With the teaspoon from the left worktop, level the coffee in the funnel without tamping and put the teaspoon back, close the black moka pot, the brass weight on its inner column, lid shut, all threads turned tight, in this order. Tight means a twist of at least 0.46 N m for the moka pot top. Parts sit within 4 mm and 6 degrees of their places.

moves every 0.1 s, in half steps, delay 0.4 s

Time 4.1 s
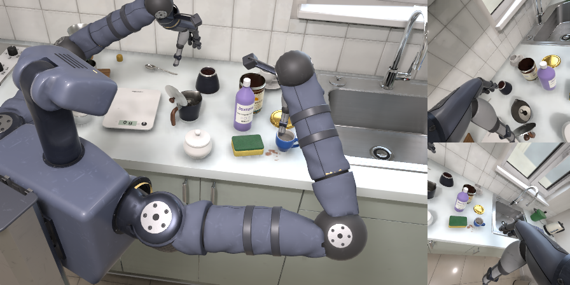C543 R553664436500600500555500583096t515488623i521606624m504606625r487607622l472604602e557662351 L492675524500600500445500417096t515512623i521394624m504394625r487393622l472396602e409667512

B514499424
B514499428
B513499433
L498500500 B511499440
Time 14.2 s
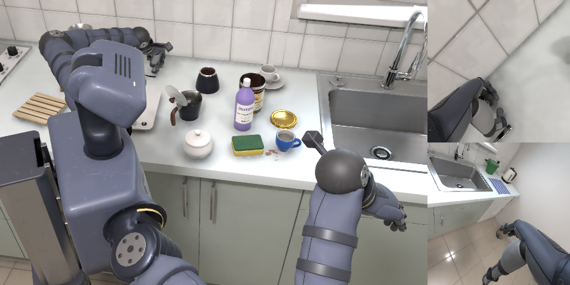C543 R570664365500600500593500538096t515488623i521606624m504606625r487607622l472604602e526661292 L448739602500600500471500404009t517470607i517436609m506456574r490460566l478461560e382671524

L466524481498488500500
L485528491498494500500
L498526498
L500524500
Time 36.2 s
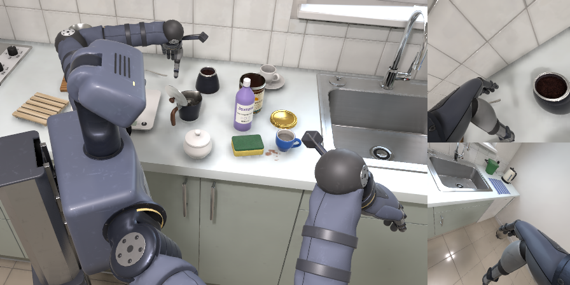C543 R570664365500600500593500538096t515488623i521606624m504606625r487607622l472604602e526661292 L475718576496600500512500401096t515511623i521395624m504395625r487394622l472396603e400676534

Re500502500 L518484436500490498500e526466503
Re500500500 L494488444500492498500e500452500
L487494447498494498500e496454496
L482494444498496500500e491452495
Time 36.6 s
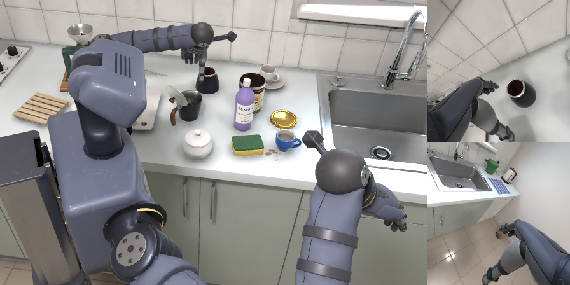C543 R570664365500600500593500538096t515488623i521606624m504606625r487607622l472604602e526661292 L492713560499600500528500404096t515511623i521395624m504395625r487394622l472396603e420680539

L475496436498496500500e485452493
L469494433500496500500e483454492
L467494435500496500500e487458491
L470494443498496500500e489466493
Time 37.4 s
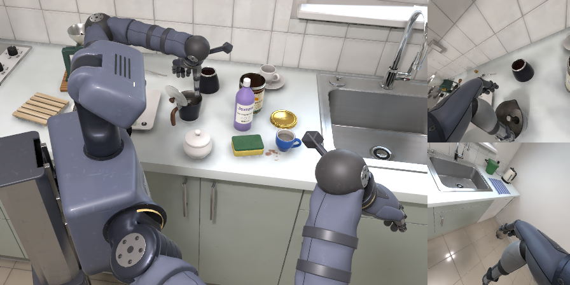C543 R570664365500600500593500538096t515488623i521606624m504606625r487607622l472604602e526661292 L483709534501600501535500406096t515511623i521395624m504395625r487394622l472396603e417661537

hold
hold
hold
L502508500
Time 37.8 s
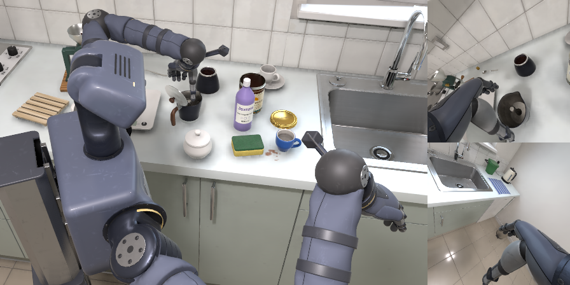C543 R570664365500600500593500538096t515488623i521606624m504606625r487607622l472604602e526661292 L482709532500600500536500407096t515511623i521395624m504395625r487394622l472396603e416660537

L502516500500498500500
L502526500
L502534500
L502542500
L500546498500498500500e507518505
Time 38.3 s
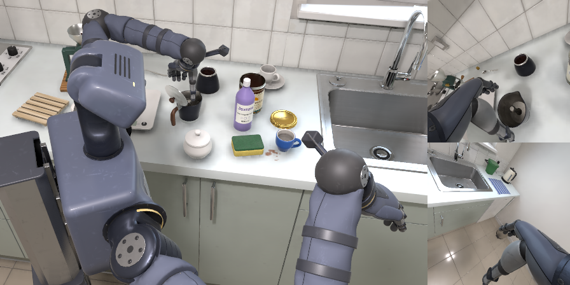C543 R570664365500600500593500538096t515488623i521606624m504606625r487607622l472604602e526661292 L482710532500600500536500407096t515511623i521395624m504395625r487394622l472396603e417660537

L500540498
L500532500
L500522500
L500514500
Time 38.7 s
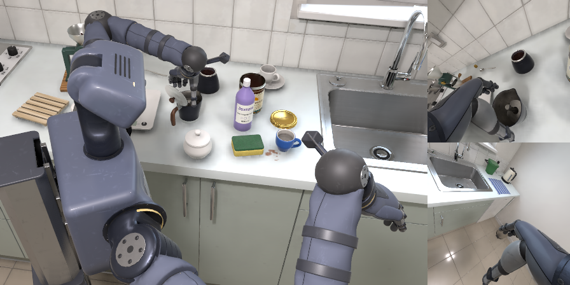C543 R570664365500600500593500538096t515488623i521606624m504606625r487607622l472604602e526661292 L482718531500600500536500407096t515511623i521395624m504395625r487394622l472396603e418662537

Li500501500
hold
hold
Lt500491501i500503501m500505500r500505500l500503502
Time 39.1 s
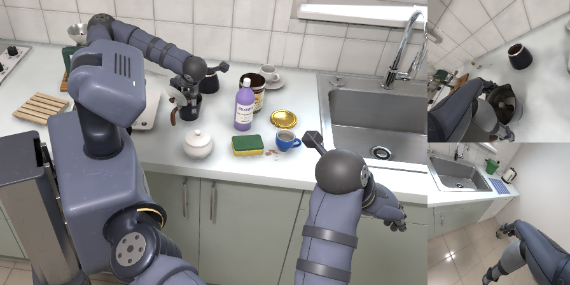C543 R570664365500600500593500538096t515488623i521606624m504606625r487607622l472604602e526661292 L482724531500600500537500407096t515511623i521395624m504395625r487394622l472396603e419664538

hold
Lt500492501m500505500r500505500l500503502
Lt500494500m500505500r500505500l500503502
Lt501500500m500505500r500505500l500504502
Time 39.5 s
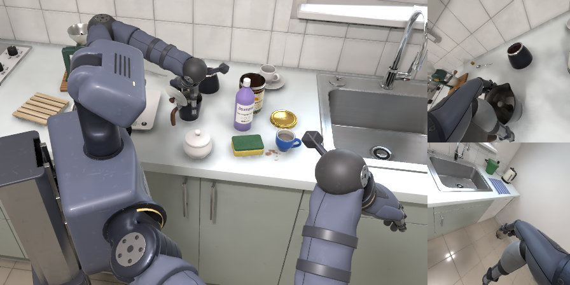C543 R570664365500600500593500538096t515488623i521606624m504606625r487607622l472604602e526661292 L483725531500600500537500407096t515509624i521396624m504396625r487396622l472397603e419664538

Lt500501500m500505500r500505500l500504502
Lm500505500r500505500
Lm500505500r500505500l500503501
Lm500505500r500505500l500504502
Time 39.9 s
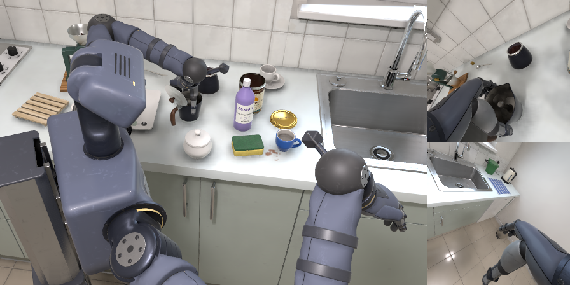C543 R570664365500600500593500538096t515488623i521606624m504606625r487607622l472604602e526661292 L483725531500600500537500407086t515501624i521397625m504403625r487403622l472402606e419664538

Lt500492501i500505501m500501500r500501500l500502501
Lt501478501i500512503m500504500r500499500
Lt502465499i499518503m500508500
Lt502464498i499519503m500511499
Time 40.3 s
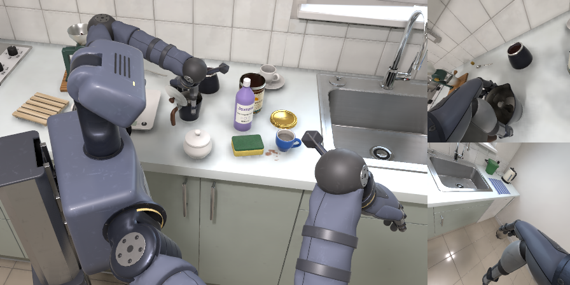C543 R570664365500600500593500538096t515488623i521606624m504606625r487607622l472604602e526661292 L482725532500600500537500407086t515504624i521397625m504408625r488409622l472406607e419664538

Lt502465497i499522502m500513499r500501500l500501501
hold
Li499520502m501512499
Li499518502
L500496502
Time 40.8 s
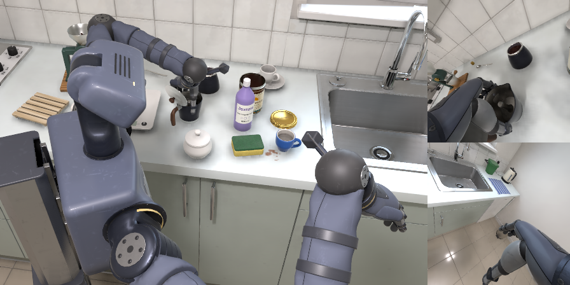C543 R570664365500600500593500538096t515488623i521606624m504606625r487607622l472604602e526661292 L483725531500600500537500407077t515497625i521403626m503408625r488409622l472408608e419664538

L503486506500498500500
L510466517500494500500
L519446532500490500500
L531428547500484500500
L541414562502478500500
L542414574502472500500t500466497i500518502m500513499
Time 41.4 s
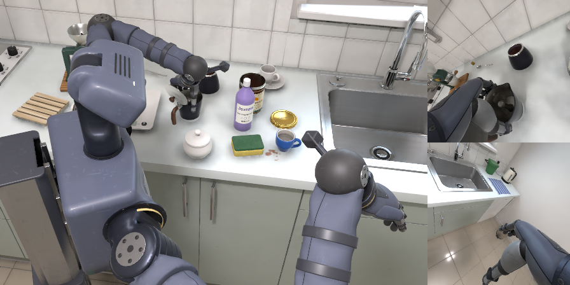C543 R570664365500600500593500538096t515488623i521606624m504606625r487607622l472604602e526661292 L483721533500600500539500408077t516497625i521402626m504408626r488410622l472408608e419663538

L539424582500464500500e549448487
L529444587500452500500e557450484
L520464594502442500500e565458483
L512490593502438500500e571476487
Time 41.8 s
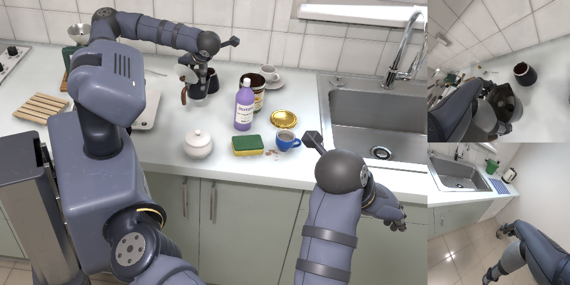C543 R570664365500600500593500538096t515488623i521606624m504606625r487607622l472604602e526661292 L491705546500600500553500415077t515497625i521402626m504408626r488410622l472408608e425656537

L509508588502440500500
L507522572502450500500
L507526548502468500500
L505524526502484500500
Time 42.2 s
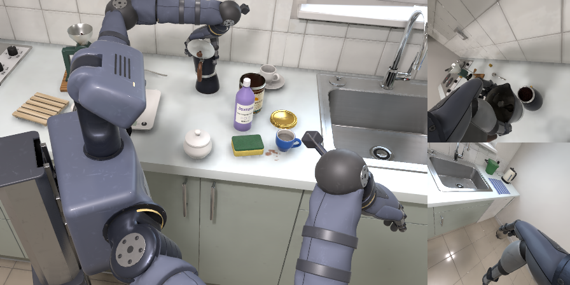C543 R570664365500600500593500538096t515488623i521606624m504606625r487607622l472604602e526661292 L496697568500600500585500447077t515497625i521403625m504408626r488410622l472408608e439647533

L501514508
L498508500
L498504500500500500500
L500502500
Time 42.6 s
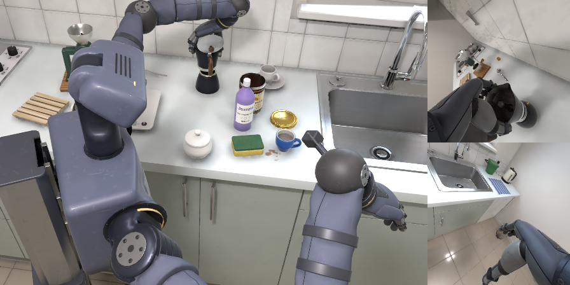C543 R570664365500600500593500538096t515488623i521606624m504606625r487607622l472604602e526661292 L498702577500600500594500466077t515497625i521403625m504408626r488410622l472408608e450651532

hold
hold
hold
hold
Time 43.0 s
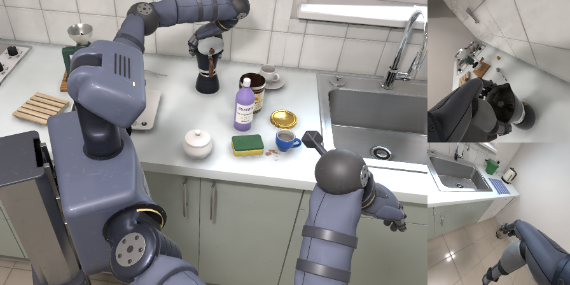C543 R570664365500600500593500538096t515488623i521606624m504606625r487607622l472604602e526661292 L498704577500600500594500467077t514497625i521403625m504408626r488410622l472408608e450651533

hold
L502504496498500498500
L501510494
L502512496498500498500t502466497i499517502
L500510498
L500508498
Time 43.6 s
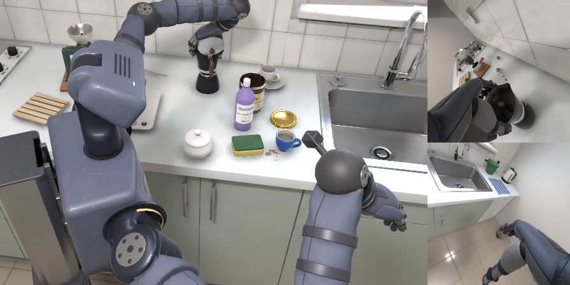C543 R570664365500600500593500538096t515488623i521606624m504606625r487607622l472604602e526661292 L498704577500600500594500466077t515497625i521403625m504408626r488410622l472408608e450651533

L500506498
L500502500
L498500502
hold
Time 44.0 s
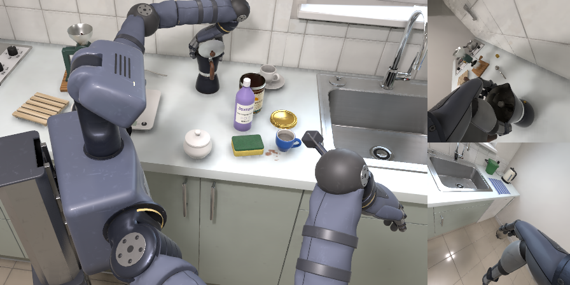C543 R570664365500600500593500538096t515488623i521606624m504606625r487607622l472604602e526661292 L498707576501600499594499466077t515497625i521402625m504408626r488410622l472408608e450653533

L496498498
L498498496
L500498496
L504500498
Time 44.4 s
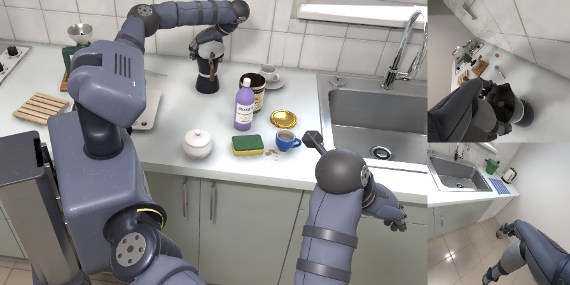C543 R570664365500600500593500538096t515488623i521606624m504606625r487607622l472604602e526661292 L498707576501600499594499466077t515497625i521402625m504408626r488410622l472408608e450653533

L504500500
L502500500
L498502500
L498504498
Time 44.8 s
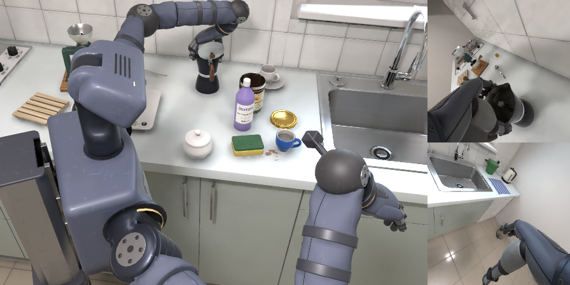C543 R570664365500600500593500538096t515488623i521606624m504606625r487607622l472604602e526661292 L498708576501600499594499467077t515497625i521402625m504408626r488410622l472408608e450653533

L498508498
L498508500
hold
hold
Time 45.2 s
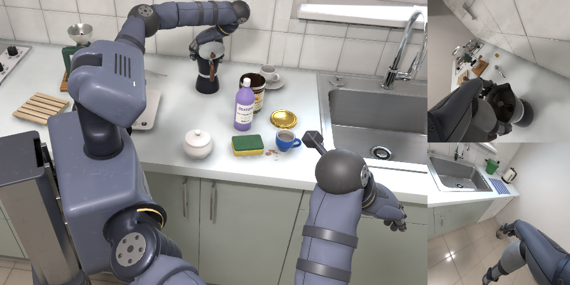C543 R570664365500600500593500538096t515488623i521606624m504606625r487607622l472604602e526661292 L498708576501600499594499466077t515497625i521402625m504408626r488410622l472408608e450653533

L498508500500520500500
L496508500500544500500e461494508
L494510501498570500500e435506515
L494510501498588500500
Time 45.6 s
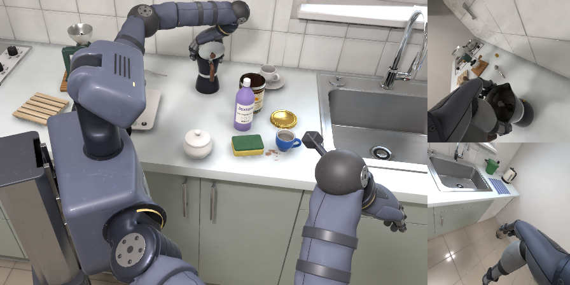C543 R570664365500600500593500538096t515488623i521606624m504606625r487607622l472604602e526661292 L498708576501600499594499466077t515497625i521402625m504408626r488410622l472408608e450653533

L494510503498598498500e402542520
L496510502500600498500e399556516
L494510505500600500500e405560510
L494508505500600500500t499466496i499518502m502513498e406558502
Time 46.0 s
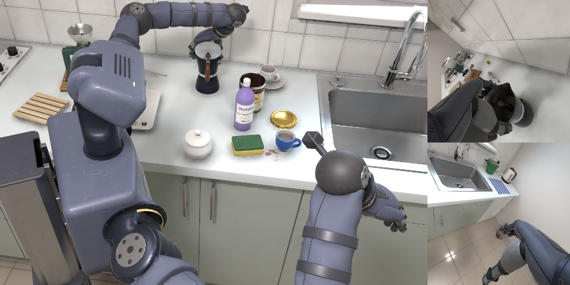C543 R570664365500600500593500538096t515488623i521606624m504606625r487607622l472604602e526661292 L498708576500600499575499434077t516497625i521402625m503408626r488410622l472408608e438654536

L496508504500600500500e413554495
L496508504498602500500e421552490
L496508504498602500500
L499508506500600500500
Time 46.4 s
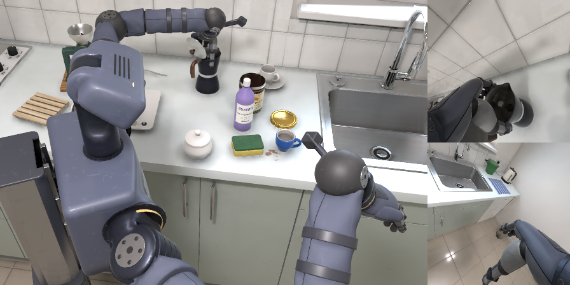C543 R570664365500600500593500538096t515488623i521606624m504606625r487607622l472604602e526661292 L497708576499600499513499401077t516497625i521402625m503408626r488410622l472408608e419665538

L499508506500598500500
L501508506498596500500
L501508506498596500500
L500508504498596500500
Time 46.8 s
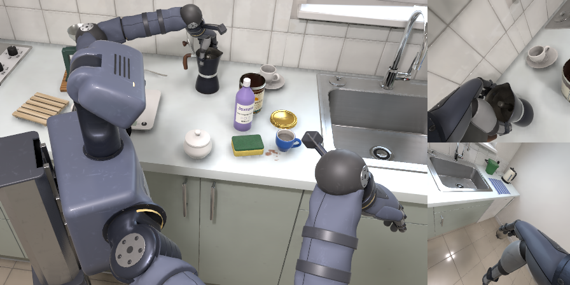C543 R570664365500600500593500538096t515488623i521606624m504606625r487607622l472604602e526661292 L497708577498600499443498418077t515496624i521402625m504407625r488410622l472408608e406674536

L500508504498598500500
L502508504500600500500e566460511
L502508502500600500500e586458511
L502508502500598502500e607466509
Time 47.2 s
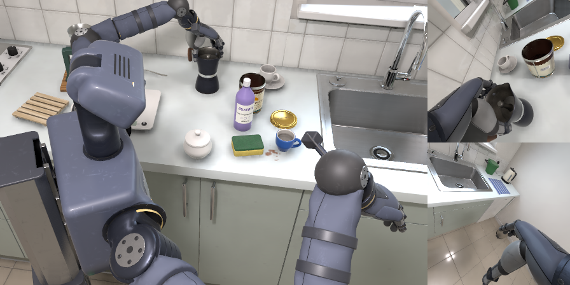C543 R570664365500600500593500538096t515488623i521606624m504606625r487607622l472604602e526661292 L497708578498600501403498475077t515496624i521402625m504407625r488410622l472408608e407673536

L504508502500584500500e607480505
L504508500500564500500e591490501
L502508500500538502500
hold
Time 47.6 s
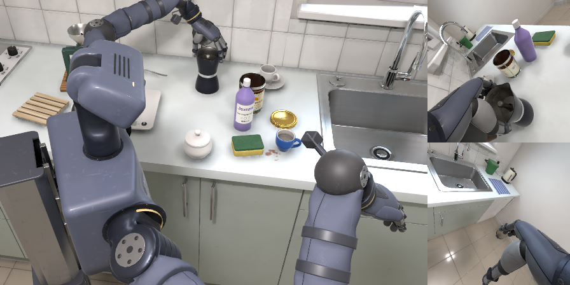C543 R570664365500600500593500538096t515488623i521606624m504606625r487607622l472604602e526661292 L498708578500600501411499545077t515496624i521402625m504407625r488410622l472408608e424666539

hold
hold
hold
hold
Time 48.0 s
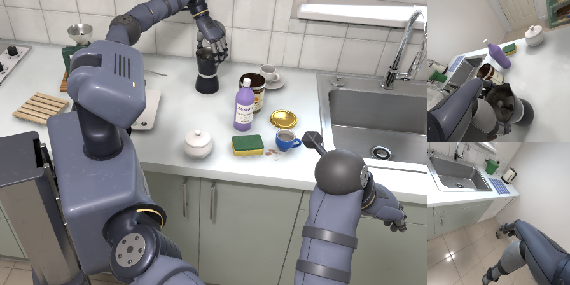C543 R570664365500600500593500538096t515488623i521606624m504606625r487607622l472604602e526661292 L498708578500600501434499576077t515496624i521402625m504408625r488410622l472408608e437664538

L500506500t500472498i500515502m500512500
Lt500488500i500506501m500505500
L500504500t500501500i500499500m500499500r500499500
L500502502t500501500i500498500m500498500r500498500l500498499
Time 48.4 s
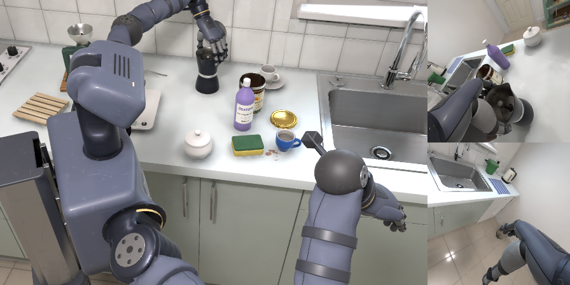C543 R570664365500600500593500538096t515488623i521606624m504606625r487607622l472604602e526661292 L498708578500600501435499576077t515496624i521402625m504408625r488410622l472408608e437664538

Lt500502500i500498500m500497500r500496500l500497499
L500500500t500503500i500497500m500496500r500495500l500496499
Lt500511499i499497500m500490500r500491500l500490495
Lt500515498m500489500r500489500
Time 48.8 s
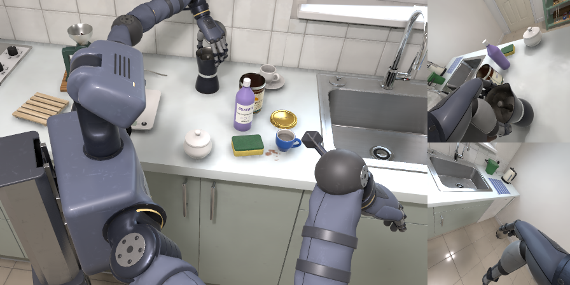C543 R570664365500600500593500538096t515488623i521606624m504606625r487607622l472604602e526661292 L499708578500600501435499576082t515500624i521399625m504406625r487408622l472407608e437664538

Lt500510499i500497499r500490500
Lt500502500m500497500l499495497
L498496502
L498490502i500501500
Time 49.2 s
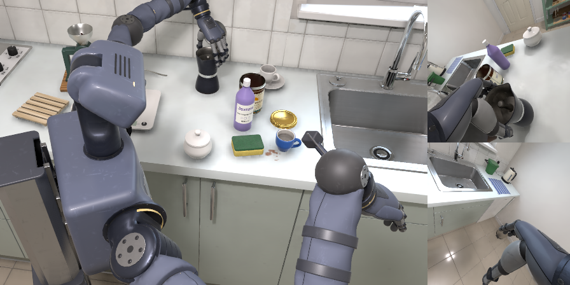C543 R570664365500600500593500538096t515488623i521606624m504606625r487607622l472604602e526661292 L499708578500600501435499576096t515510623i521394624m504396625r487399622l472400605e437664538

L500472500
L502456498
L500446498
L500444498
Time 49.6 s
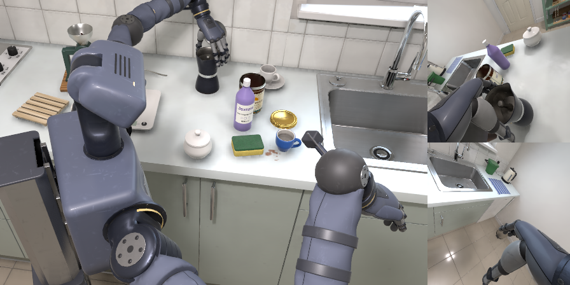C543 R570664365500600500593500538096t515488623i521606624m504606625r487607622l472604602e526661292 L498707578500600501435499576096t515513623i521393624m504393625r487393622l472398604e437664538

L500456500
L500470500
L500486500
hold
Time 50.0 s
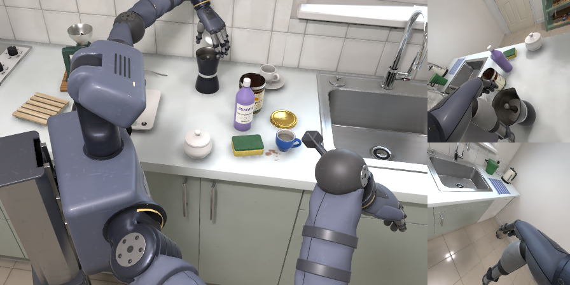C543 R570664365500600500593500538096t515488623i521606624m504606625r487607622l472604602e526661292 L498697578500600502435499576096t515512623i521394624m504393625r487393622l472398604e439660537

L500500500
hold
hold
Lr500502500
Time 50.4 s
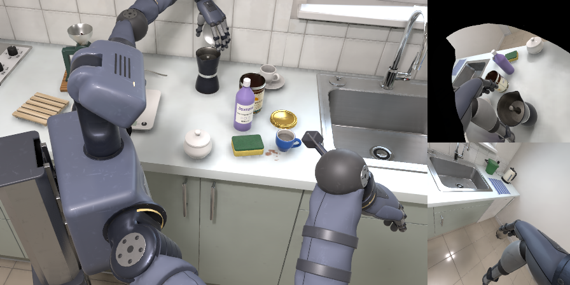C543 R570664365500600500593500538096t515488623i521606624m504606625r487607622l472604602e526661292 L498693578500600502435499576096t515512623i521394624m504393625r487393622l472398604e441659537

Li501500500m501500500r500521501l500504502
Li502500500m502500500r501553487l503535504
Li502500500r502562457l507559485
Lr502540447l506553457
Lm501500500r501511465l504523453
Lr501501488l500503473
Lr501500498l500499494
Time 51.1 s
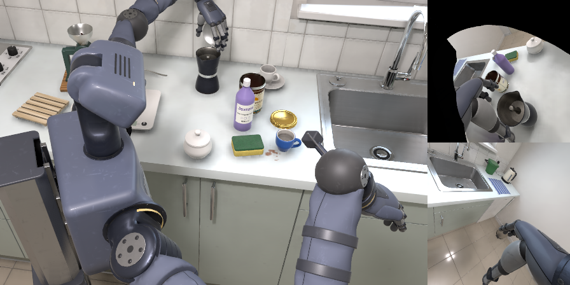C543 R570664365500600500593500538096t515488623i521606624m504606625r487607622l472604602e526661292 L498693578500600502435499576096t515512623i523395624m505393625r489448606l474438607e441659537

L498500500500498500500t500496501i501507501m500505500r500500496l500500498
L488502501500488500500t500488501i501517501m500512500
L474502501500472500500i500516501m500512500r500500497e426504508
L450504501498450498500t500488500i500514500m500512500e378520505
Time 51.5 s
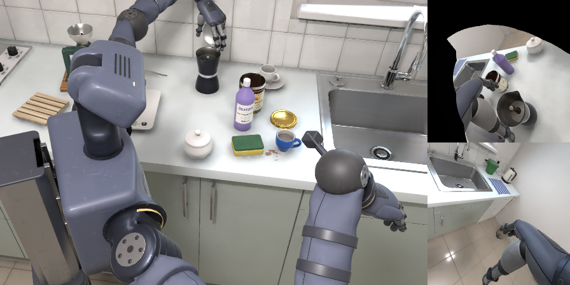C543 R570664365500600500593500538096t515488623i521606624m504606625r487607622l472604602e526661292 L498693578500600502435499576096t515512623i523395624m506393625r490460570l479462562e441659537

L430508499498430496500t500488500i500513500m500512500
L416510501498414496500t500487500i500513500m500512500
L412508503499406494500t500487500i500505500m500512500
L412508507500402496500t500495500m500507500
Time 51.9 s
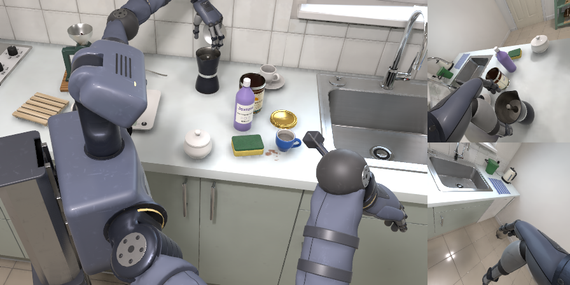C543 R570664365500600500593500538096t515488623i521606624m504606625r487607622l472604602e526661292 L493693578499600501421499561074t515499624i524413625m506407625r490460566l478461560e426660538

L411506515500402496500t501493500i500505500r500500499l501499499
L406504528500402496500t500499500i500503500m500503500r500499500l501500500e444586462
L403502536500400498500t500497500m500504500r500499500e462566468
L404500542500400498500t501490499i499504500m500506499r500500499l500500499e471546473
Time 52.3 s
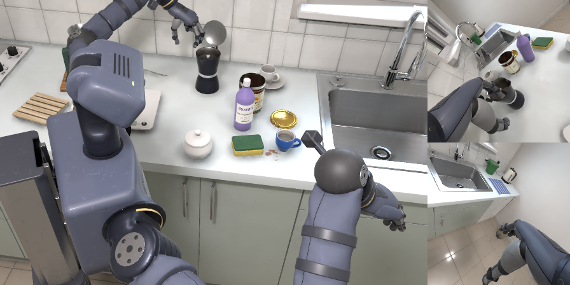C543 R570664365500600500593500538096t515488623i521606624m504606625r487607622l472604602e526661292 L472696580502600501401503489048t515485624i524423625m506422625r490460566l478461560e398682533

L406502544502402500500t500498500i500499500m500501500r500501500l500499500e476526478
L406508544502404502500l500499500e480518482
L408516548502406502500r500500501l500500501e487506489
L411534555502410502500e489504491
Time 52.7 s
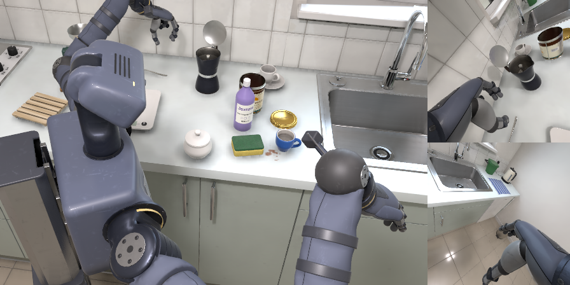C543 R570664365500600500593500538096t515488623i521606624m504606625r487607622l472604602e526661292 L452696588505600504434506425035t515478624i523428625m506427625r490460565l479461559e388697526

L416552561502414502500e496502496
L418566567502418502500
L421574568500420504500
L425574568500424504500
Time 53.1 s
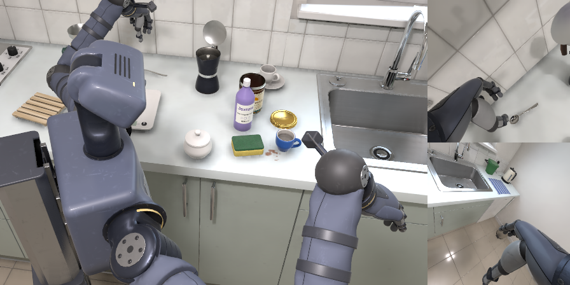C543 R570664365500600500593500538096t515488623i521606624m504606625r487607622l472604602e526661292 L435700597502600508488508401040t515480624i524425625m506425625r490460566l479461560e385700523

L430570561502430504500
L445556550502444504500
L460540536500460504500e526476521
L476520521500476502500
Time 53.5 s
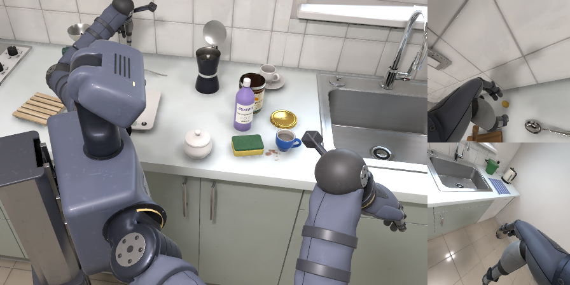C543 R570664365500600500593500538096t515488623i521606624m504606625r487607622l472604602e526661292 L418714611497600508545508411040t515481624i524425625m506425625r490460566l479461560e385697524

L491506507500490502500
L498502500
hold
hold
